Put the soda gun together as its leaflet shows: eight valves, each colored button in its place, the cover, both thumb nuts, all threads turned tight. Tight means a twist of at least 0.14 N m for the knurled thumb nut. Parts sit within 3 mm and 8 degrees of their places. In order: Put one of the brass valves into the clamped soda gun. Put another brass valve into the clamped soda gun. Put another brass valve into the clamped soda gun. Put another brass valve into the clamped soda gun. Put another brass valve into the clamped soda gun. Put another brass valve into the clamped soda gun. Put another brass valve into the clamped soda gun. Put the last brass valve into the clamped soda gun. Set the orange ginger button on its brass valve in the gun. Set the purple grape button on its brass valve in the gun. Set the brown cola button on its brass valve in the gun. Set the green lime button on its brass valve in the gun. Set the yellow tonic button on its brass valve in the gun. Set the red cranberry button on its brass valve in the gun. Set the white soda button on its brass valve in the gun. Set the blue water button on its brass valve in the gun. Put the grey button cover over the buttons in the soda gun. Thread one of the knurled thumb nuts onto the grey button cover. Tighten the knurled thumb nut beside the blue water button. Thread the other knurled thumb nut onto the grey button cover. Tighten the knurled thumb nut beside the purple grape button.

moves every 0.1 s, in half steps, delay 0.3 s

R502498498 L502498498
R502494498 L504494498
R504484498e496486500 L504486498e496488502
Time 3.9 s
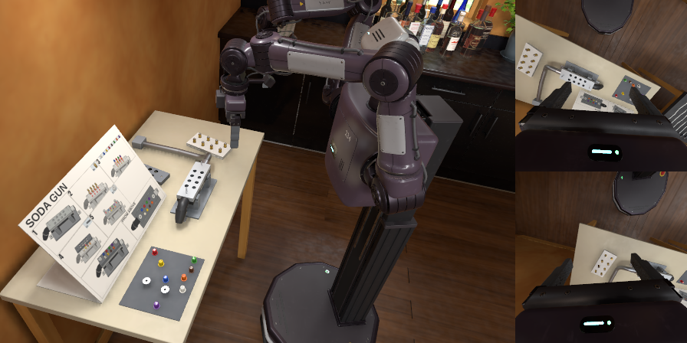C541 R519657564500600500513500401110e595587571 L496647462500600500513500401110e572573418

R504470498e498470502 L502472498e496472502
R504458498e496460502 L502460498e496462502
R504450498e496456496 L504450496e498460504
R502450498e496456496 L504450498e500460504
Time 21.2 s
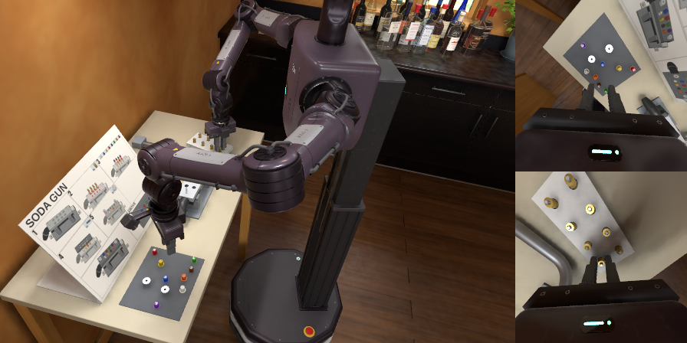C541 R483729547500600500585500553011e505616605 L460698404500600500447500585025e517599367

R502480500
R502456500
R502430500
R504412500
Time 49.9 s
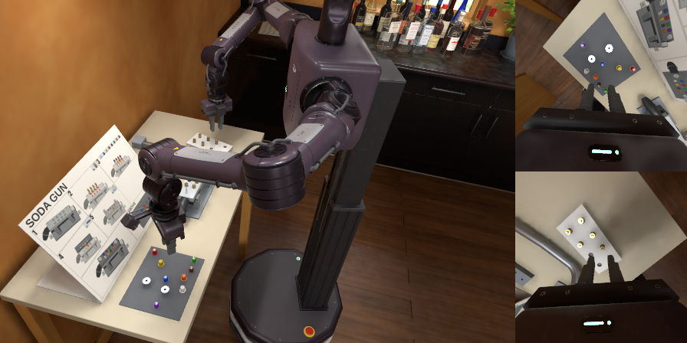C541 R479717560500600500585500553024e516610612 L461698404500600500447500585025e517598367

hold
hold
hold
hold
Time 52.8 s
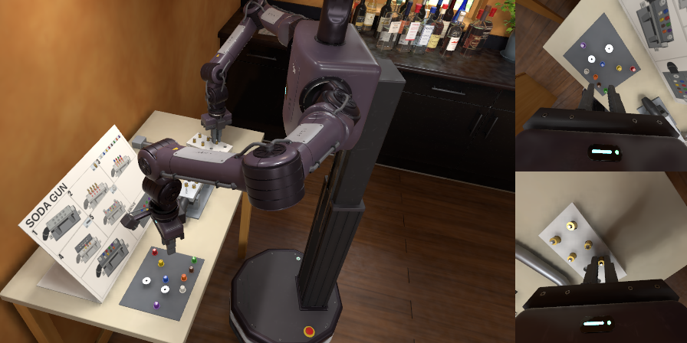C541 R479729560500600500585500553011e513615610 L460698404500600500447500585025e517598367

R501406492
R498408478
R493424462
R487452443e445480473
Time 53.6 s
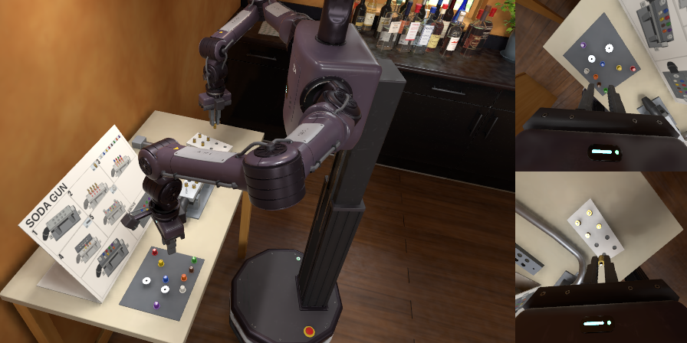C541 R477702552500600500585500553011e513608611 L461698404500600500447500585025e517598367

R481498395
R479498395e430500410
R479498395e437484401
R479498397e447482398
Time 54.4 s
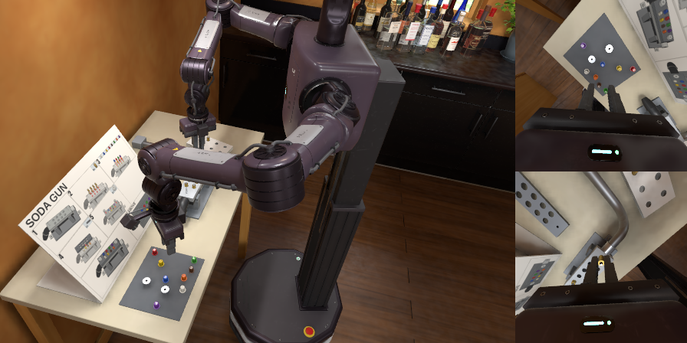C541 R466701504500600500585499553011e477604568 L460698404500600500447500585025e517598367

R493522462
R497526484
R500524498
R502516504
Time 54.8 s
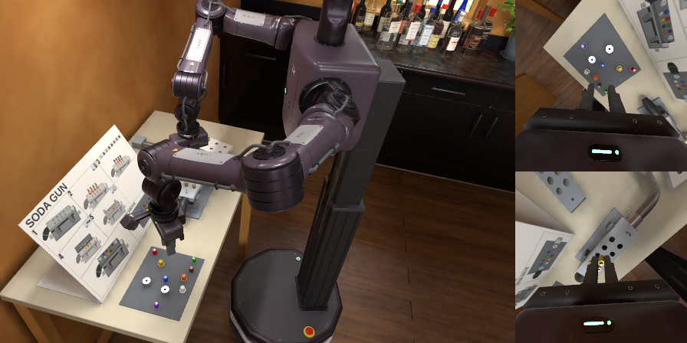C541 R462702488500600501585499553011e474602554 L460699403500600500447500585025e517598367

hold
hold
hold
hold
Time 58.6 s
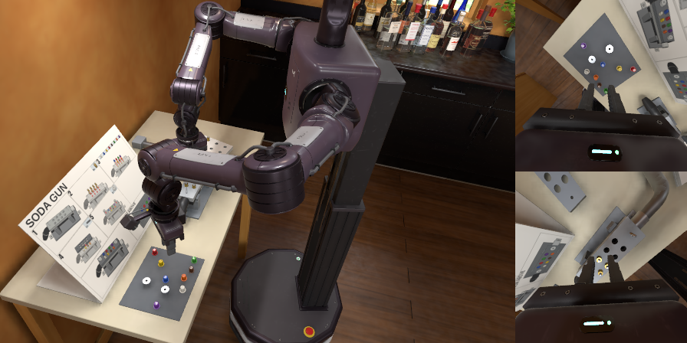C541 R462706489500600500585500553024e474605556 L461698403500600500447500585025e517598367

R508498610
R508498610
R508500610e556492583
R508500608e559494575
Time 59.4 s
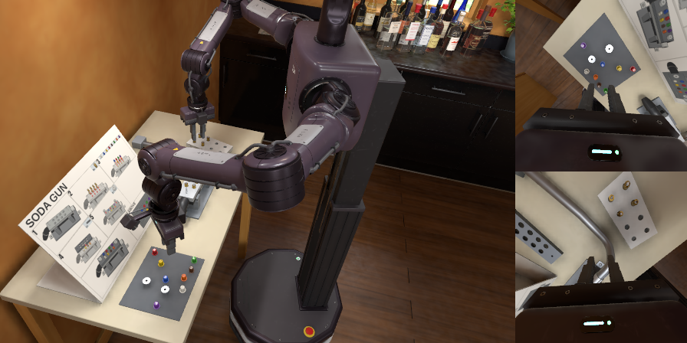C541 R464705538500600500585500553024e497601598 L461698404500600500447500585025e517598367

R501560538e509534509
R502568520e496540500
R503556508
R502534502
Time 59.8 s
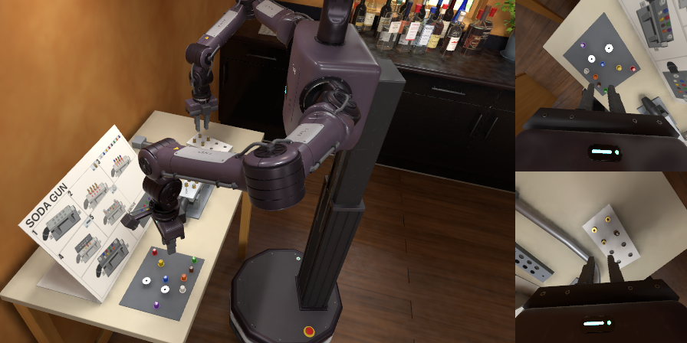C541 R465710554500600499585500553024e505605605 L461698404500600500447500585025e517598367

R502516500
hold
R502498500
hold
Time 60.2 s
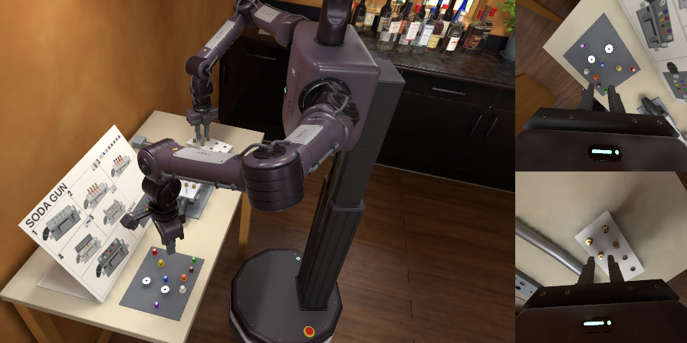C541 R465723556500600500585500553024e504612605 L460698404500600500447500585025e517598367

hold
hold
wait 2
R502498498
hold
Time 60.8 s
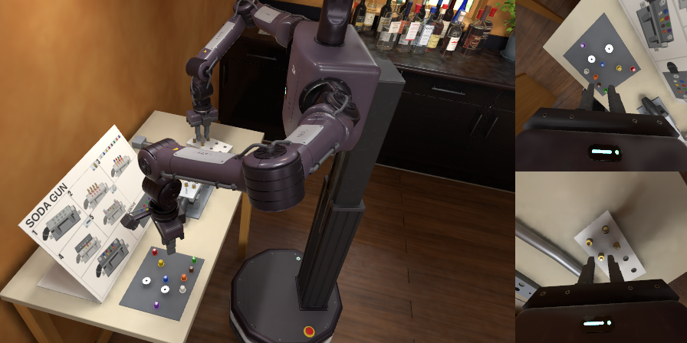C541 R465723556500600500585500553024e504612605 L460698404500600500447500585025e517598367

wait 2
R504514500
R504526500
R502526500
R502518500
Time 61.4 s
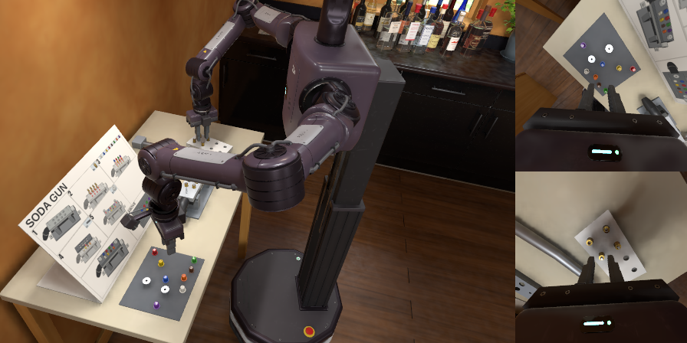C541 R465723556500600500585500553024e503612604 L460698404500600500447500585025e517598367

R502508500
hold
hold
R502498502500500502476
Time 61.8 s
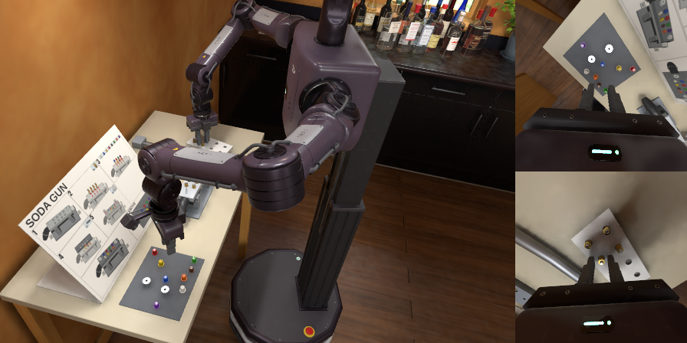C541 R465728556500600500585500553024e502614603 L460698404500600500447500585025e517598367

hold
R502500500500500500500
hold
hold
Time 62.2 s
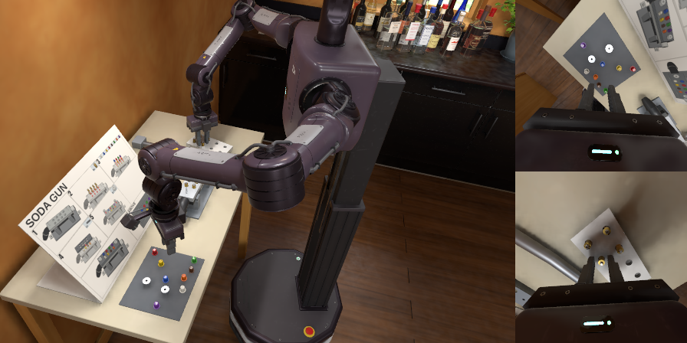C541 R465729556500600500585500553024e502614603 L461698404500600500447500585025e517598367

hold
hold
hold
R502476500
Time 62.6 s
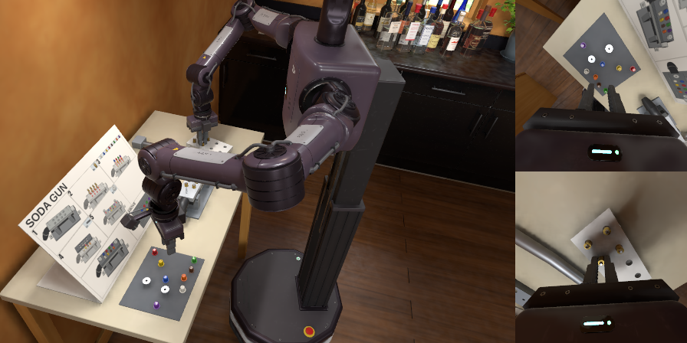C541 R465729556500600500585500553011e502614603 L460698404500600500447500585025e517598367

R502448500
R504420498
R505404492
R504408476e498464496
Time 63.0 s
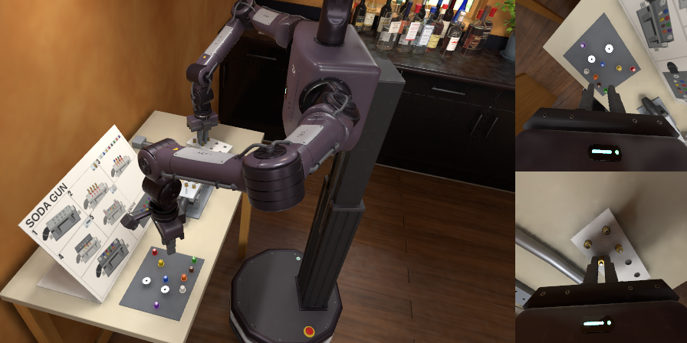C541 R465727556500600500585500553011e503614604 L460698404500600500447500585025e517598367

R504424459
R505452437
R505476419
R508492405
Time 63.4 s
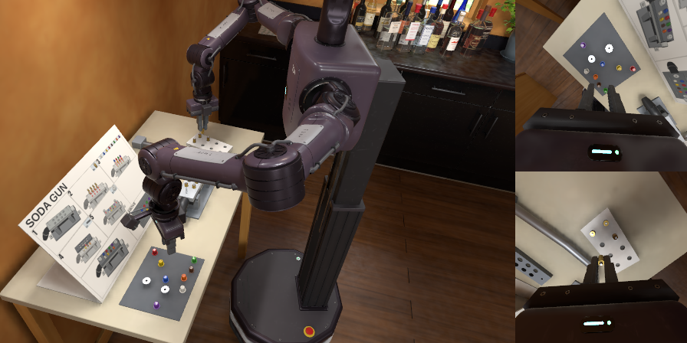C541 R466708553499600500585501553011e507607607 L461698404500600500447500585025e517598367

R509496397
R511498395e431500420
R509498393e436502415
R509500393e442502407
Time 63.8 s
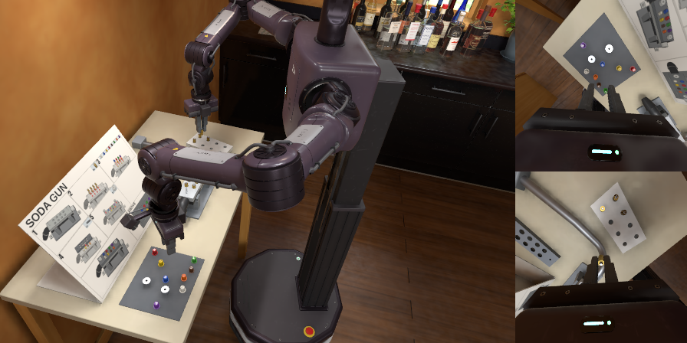C541 R466701536500600500585500553011e496604598 L460698404500600500447500585025e517598367

R509500397
R509498401
R510502411e470498412
R506510433e480490430
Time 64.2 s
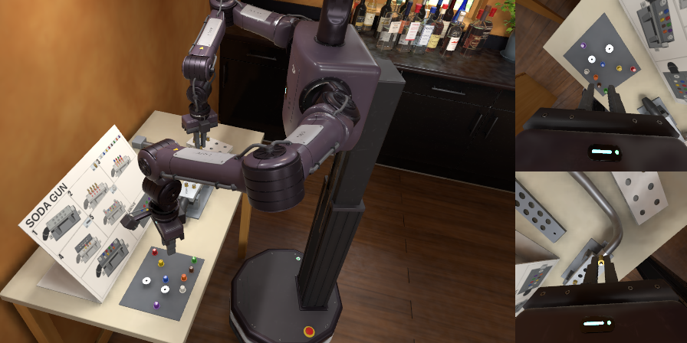C541 R468701509500600500585500553011e479605574 L460698404500600500447500585025e517597367

R504520459e489502449
R503526484
R502526500
R502514504
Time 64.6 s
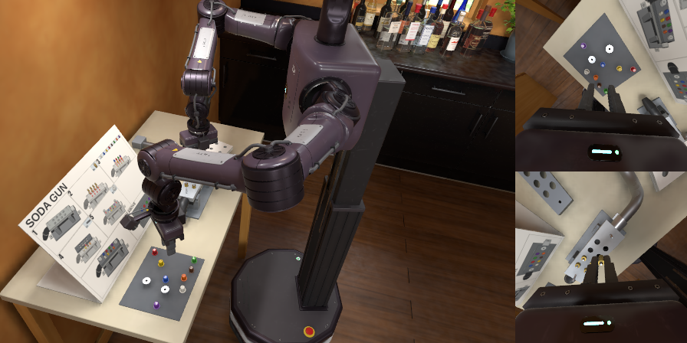C541 R470703491500600500585500553011e474604558 L460698403500600500447500585025e517598367

hold
hold
hold
hold
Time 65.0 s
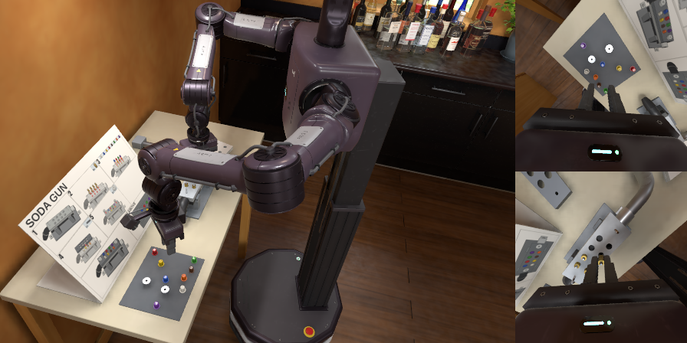C541 R470708490500600500585500553011e474607557 L460698404500600500447500585025e517599367

R500500502
hold
hold
hold
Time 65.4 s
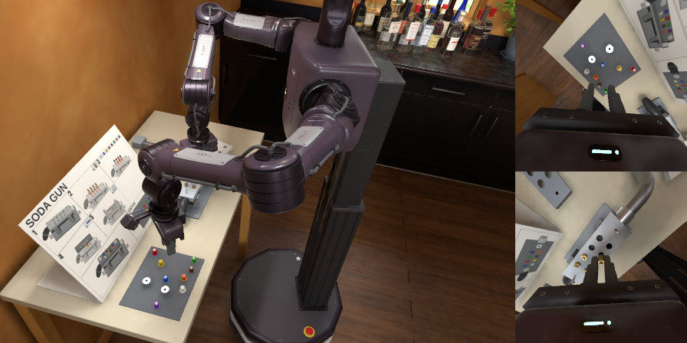C541 R470708490500600500585500553011e474607557 L461698403500600500447500585025e517599367

hold
R504498504
hold
hold
hold
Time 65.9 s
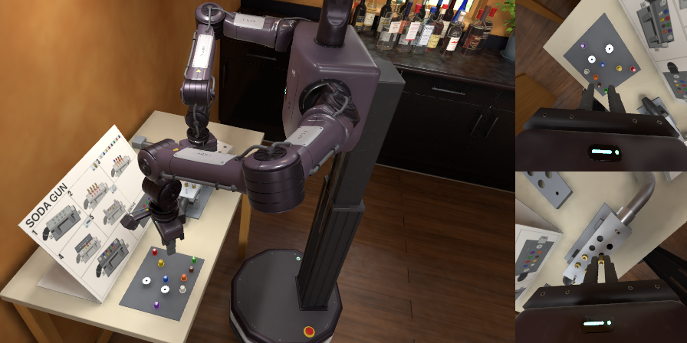C541 R470708490500600500585500553011e474607557 L460698404500600500447500585025e517599367

R500506502
R502514502
R504522502
R502524502
R500518502
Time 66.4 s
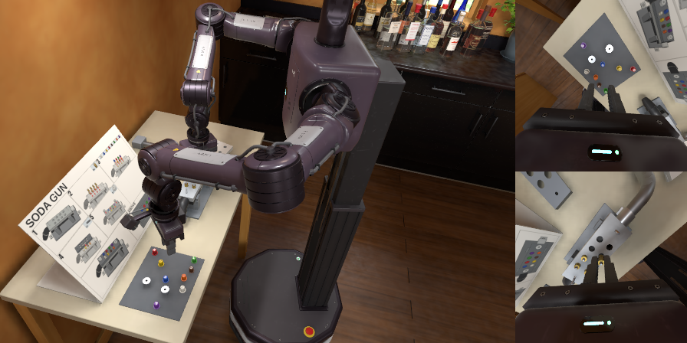C541 R470709490500600500585500553011e474608557 L460698404500600500447500585025e517599367

R502512502
hold
hold
hold
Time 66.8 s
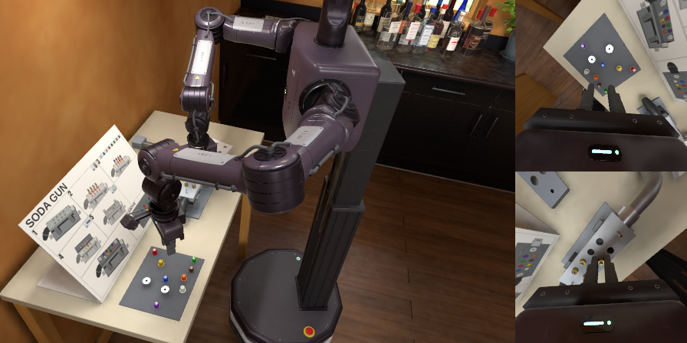C541 R470714490500600500585500553011e474610556 L460698404500600500447500585025e517599367

R502500502500500500510
R502500502500500500508
hold
hold
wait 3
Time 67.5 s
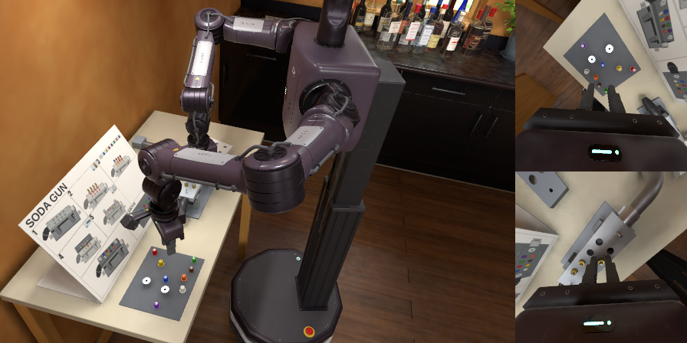C541 R470714490500600500585500553019e474611556 L461698404500600500447500585025e517599367

hold
R502478504
R501460506500500500505
R501458516
R503466530
R503480556e512480549
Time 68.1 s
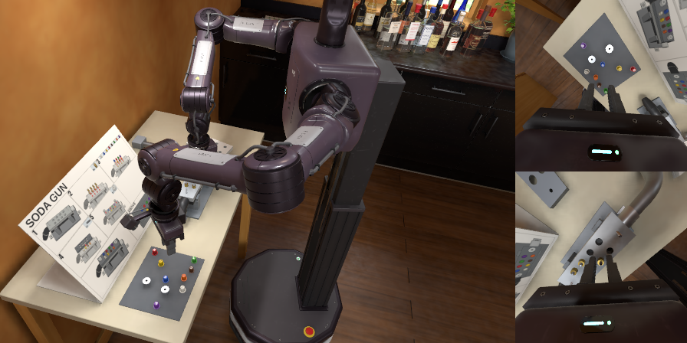C541 R470711490500600500585500553019e474608557 L460698404500600500447500585025e517599367

R501492582e520482568
R502500596 Le494500503
R503502604
R503498604
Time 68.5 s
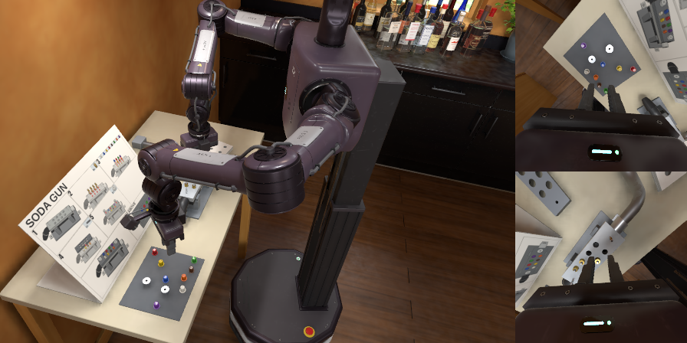C541 R470705499500600500585500553024e477604568 L460698403500600500447500585025e517597367

R501498602e551486578
R503500602
R501498602
R501500604
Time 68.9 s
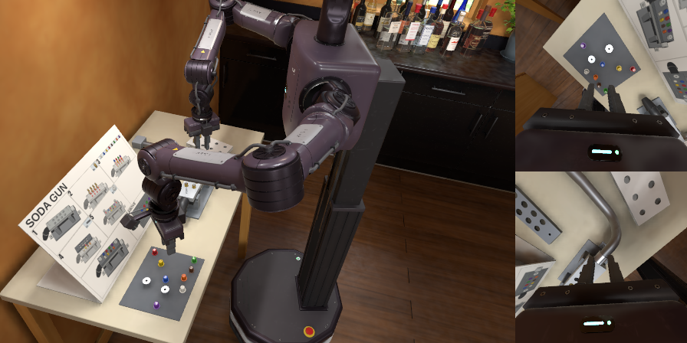C541 R470705522500600500585500553024e488602588 L460698404500600500447500585025e517598367

R501500602
R502502596
R502510586e562518543
R502526568e540526525
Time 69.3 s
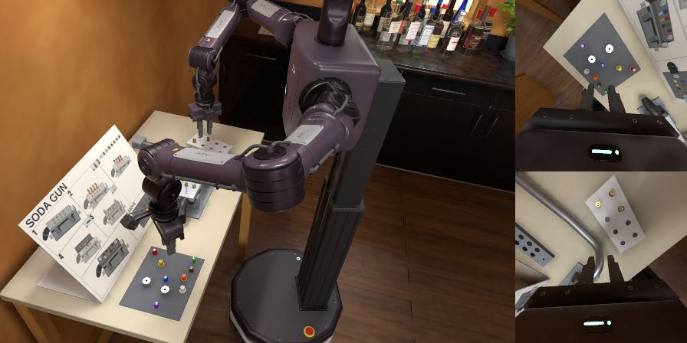C541 R470705542500600500585500553024e500602601 L461698404500600500447500585025e517598367

R503546552e521526514
R501560530e502526502
R501564516
R503550506
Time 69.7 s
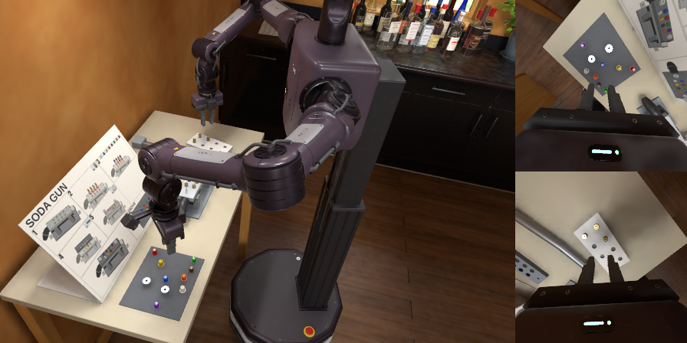C541 R470710562500600500585500553024e515608611 L461698404500600500447500585025e517598367

R502530500
R504514500
hold
R502498500
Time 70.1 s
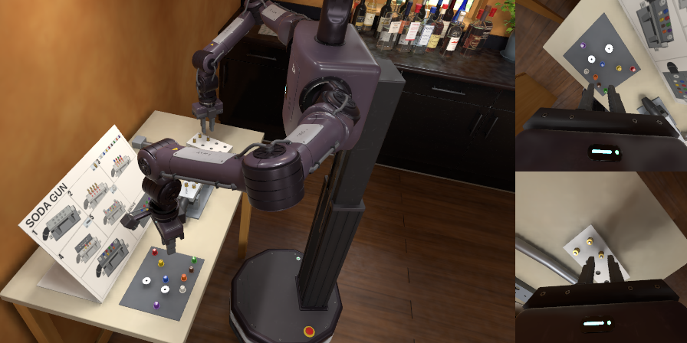C541 R469721565500600500585500553024e513611610 L460698404500600500447500585025e517598367

hold
hold
hold
hold
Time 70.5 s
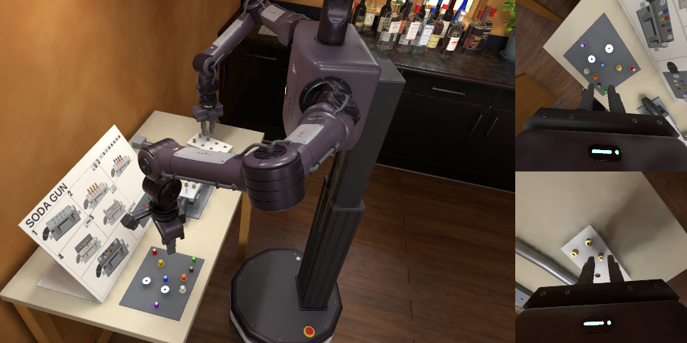C541 R470723565500600500585500553024e512612610 L461698404500600500447500585025e517598367

hold
R502498498
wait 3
R504514500
R504526498
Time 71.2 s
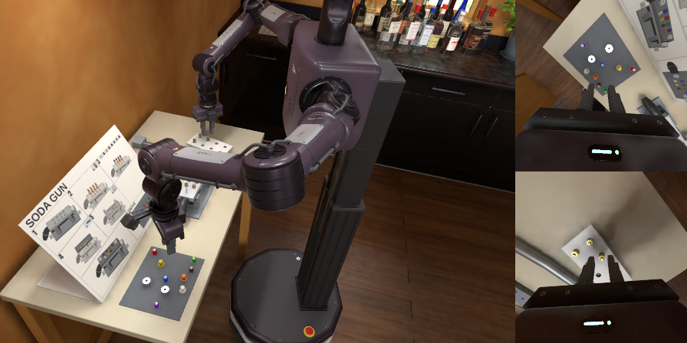C541 R469723565500600500585500553024e512612610 L460698404500600500447500585025e517598367

R504526500
R502518500
R502510500
hold
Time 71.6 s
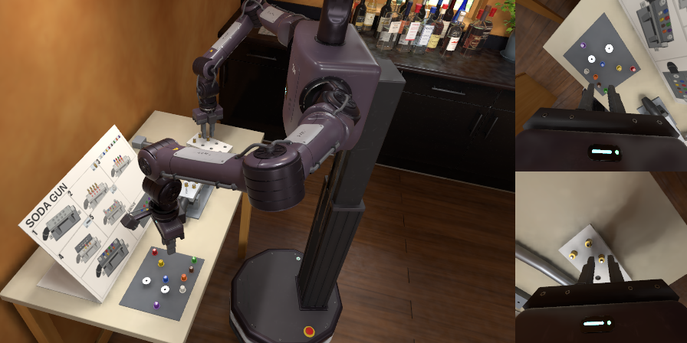C541 R470727565500600500585500553024e510613609 L460698404500600500447500585025e517598367

hold
R502498500500500500476
R502498500
hold
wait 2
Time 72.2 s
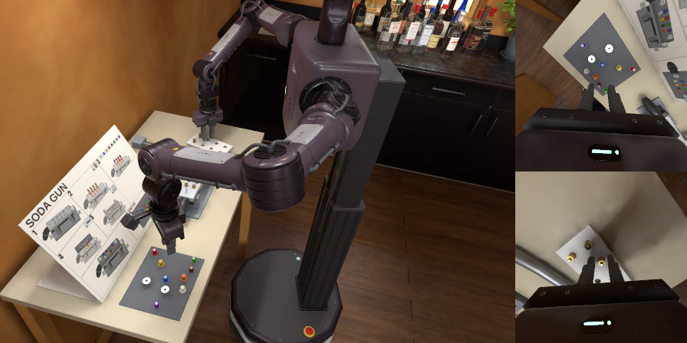C541 R470729565500600500585500553024e510614609 L460698404500600500447500585025e517598367

hold
hold
hold
hold
hold
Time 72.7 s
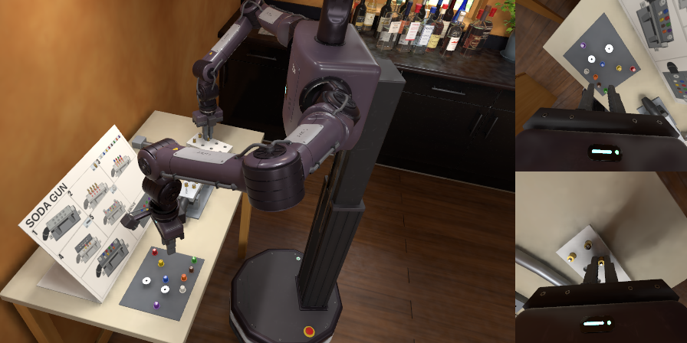C541 R470729565500600500585500553011e510614609 L460698404500600500447500585025e517598367

R502478500
R502452500
R502424498
R503406492
R500410480
R499424466e485474491
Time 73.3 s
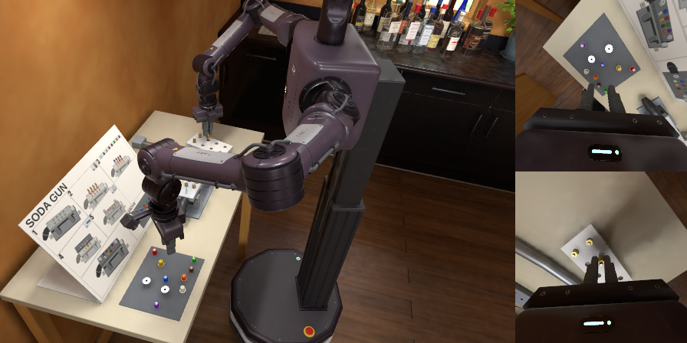C541 R470719565500600500585500553011e514611611 L460698404500600500447500585025e517598367

R497448446
R494472428
R492488412
R493496400
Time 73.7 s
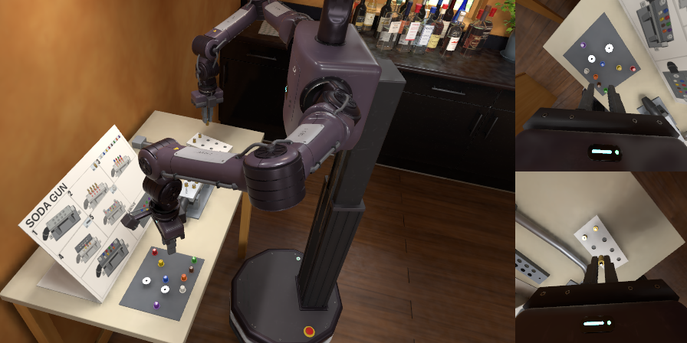C541 R469703557500600500585500553011e513606610 L461698404500600500447500585025e517598367

R495500396e417496429
R493498396e423496424
R493498396e431500422
R493500396e436502413
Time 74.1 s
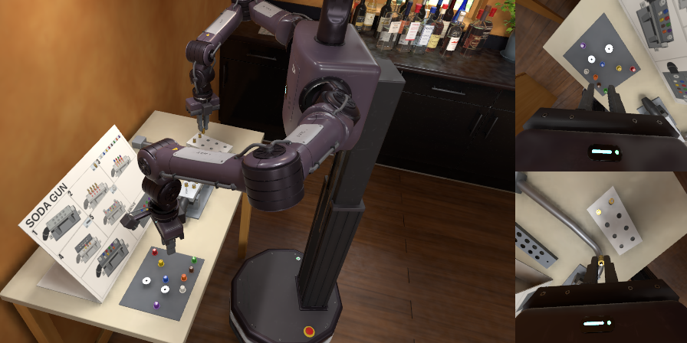C541 R467701539500600500585500553011e500605602 L460698404500600500447500585025e517598367

R493498396
R493498398
R494498404e462494407
R495500416e471484416
